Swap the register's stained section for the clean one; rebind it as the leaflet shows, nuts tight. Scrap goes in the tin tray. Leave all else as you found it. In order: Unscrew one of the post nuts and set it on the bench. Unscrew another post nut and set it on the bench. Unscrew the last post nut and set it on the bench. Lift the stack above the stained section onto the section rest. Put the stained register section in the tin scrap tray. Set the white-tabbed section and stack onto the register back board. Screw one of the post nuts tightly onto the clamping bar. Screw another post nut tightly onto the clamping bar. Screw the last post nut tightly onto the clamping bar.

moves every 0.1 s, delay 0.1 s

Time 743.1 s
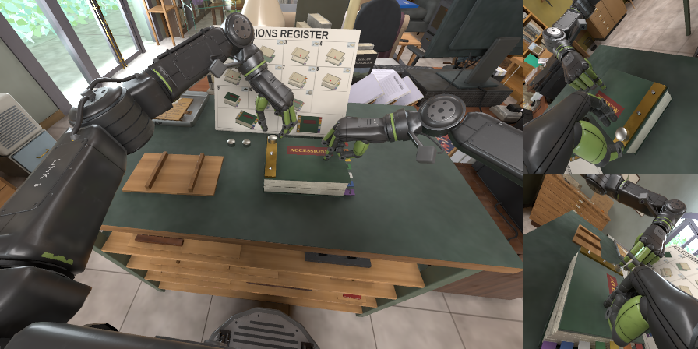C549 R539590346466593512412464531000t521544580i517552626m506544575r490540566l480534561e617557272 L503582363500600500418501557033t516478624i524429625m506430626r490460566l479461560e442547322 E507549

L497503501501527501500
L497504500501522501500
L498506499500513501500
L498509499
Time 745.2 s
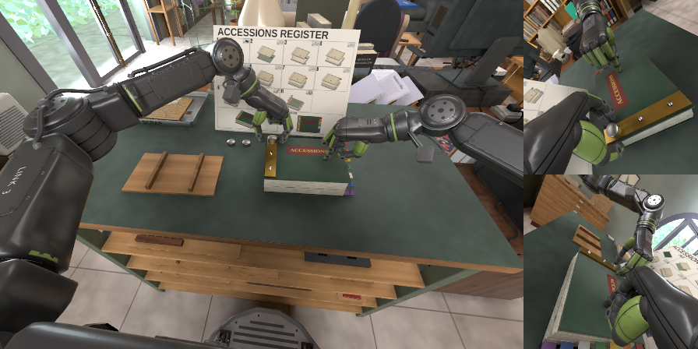C549 R539590346466593512412464531000t521544580i517551626m506544575r490540566l480534561e617557272 L502588362499600500401499487034t516478624i524428626m506429626r490460566l479461560e419549318 E507549

hold
hold
hold
Lt499496500i500504500m500506499
L499499500500501501500
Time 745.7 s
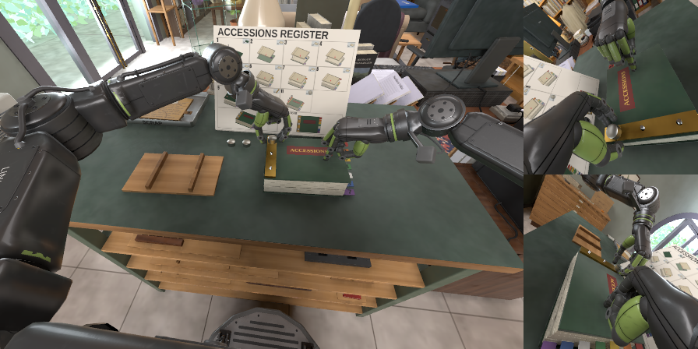C549 R539590346466593512412464531000t521544580i517551626m506544575r490540566l480534561e617557272 L503588362501600500404501471033t515478624i524429625m506430626r490460566l479461560e416548317 E507549

Li500504501m500505500
L499499500500502500500t500497500i500504500m500500499
L499499500500508500500t500497500i500505500m500500499
L499499500500512500500i500506499
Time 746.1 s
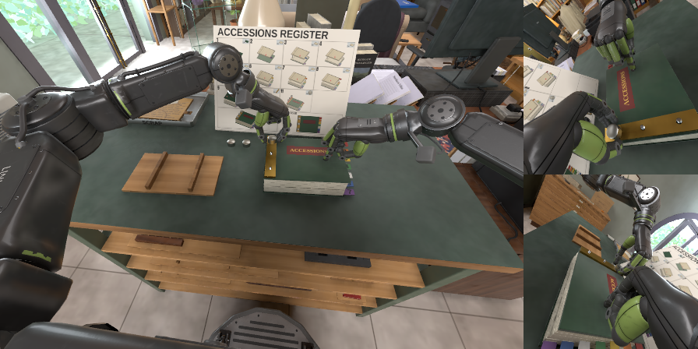C549 R539590346466593512412464531000t521544580i517552626m506544575r490540566l480534561e617557272 L502588362500600500403500475025t515473624i524435626m506432626r490460566l479461560e417548318 E507549

L500500499500511500500t500497500i500501499
L500500499500507500500t500497501i499500500
Lt500497500i500499500
Lt500496500
